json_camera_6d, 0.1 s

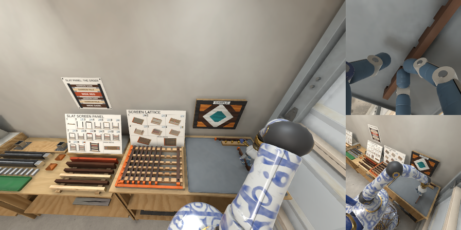R 476 303 730, 0 81 59, 100 2 -3, 13, tips 0 -26 146, 7 4 147, -8 4 147. Base. Camera 747, 0 -80 -60
{"arm": {"position": [0.476, 0.303, 0.730], "rotation": [0.036, -0.590, 0.807, 0.999, 0.022, -0.029], "gripper": 0.013, "thumb": [0.000, -0.026, 0.146], "index": [0.007, 0.004, 0.147], "middle": [-0.008, 0.004, 0.147]}, "base": [0.000, 0.000, 0.000]}

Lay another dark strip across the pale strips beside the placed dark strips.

{"arm": {"position": [0.502, 0.314, 0.737], "rotation": [0.037, -0.593, 0.804, 0.999, 0.016, -0.034], "gripper": 0.013, "thumb": [0.000, -0.027, 0.146], "index": [0.007, 0.004, 0.147], "middle": [-0.007, 0.004, 0.147]}, "base": [0.000, 0.000, -0.001]}
